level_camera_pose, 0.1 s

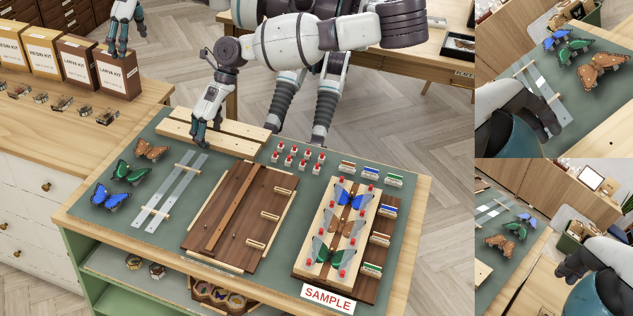R -329 755 1366, 0 100 0, -38 0 -93, 119, tips 21 -14 152, 30 130 154, 6 130 155. L -84 921 1127, 5 99 9, 51 -10 85, 54, tips 22 -21 153, 34 -95 154, 9 -95 154. Base. Camera 988, 0 67 74, 100 0 0
R418689592500600500462500407119t500500500i500500500m500500500 L479730532505599509551490585054t500500500i500500500m500500500 B500500500

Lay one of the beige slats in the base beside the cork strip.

L477732537505599510541489591054
